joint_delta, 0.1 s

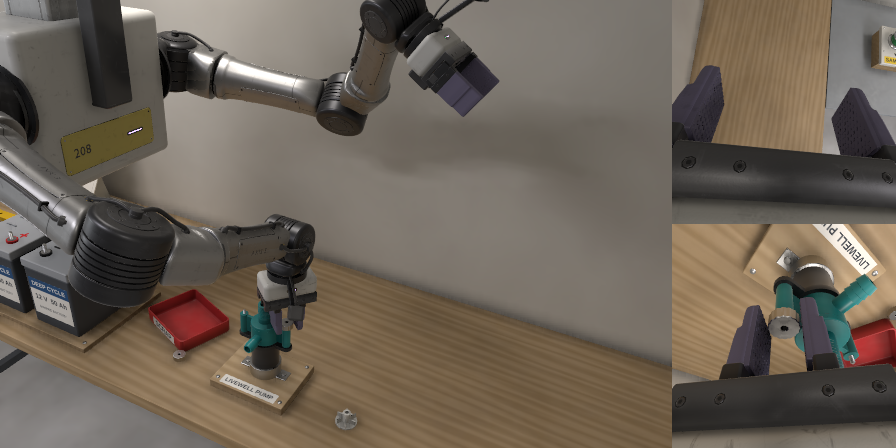R joints 80 13 -109 96 77 -70 -53, 452 12 156, 0 0 -100, -65 -76 0, 28. L joints 79 16 -41 86 27 -94 38, 699 129 593, 82 0 -57, 0 -100 0, 94. Torso joints 465. Base. Camera 865 -691 808, -37 80 -48, 89 44 5

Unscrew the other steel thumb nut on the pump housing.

R482506524502485478771500 L501500500499500499500500 B500500500
